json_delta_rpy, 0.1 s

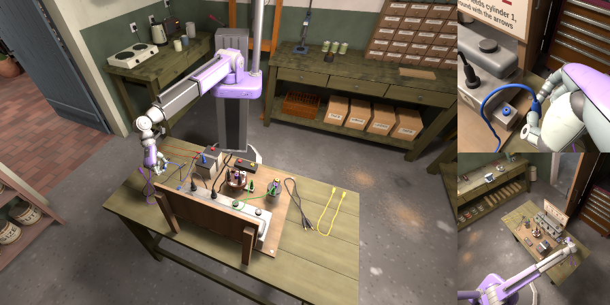R 797 -213 1003, -3 47 -88, 100 -6 -6, 0, tips 17 36 104, 19 59 104, 7 32 69, -8 29 64, -17 31 56. Base. Camera 1377 167 1762, -69 -10 -72, -12 99 -2

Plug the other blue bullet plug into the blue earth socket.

{"arm": {"position": {"x": 8.3, "y": 15.7, "z": -8.0}, "rotation": {"roll": 4.1, "pitch": -0.5, "yaw": -1.3}}}
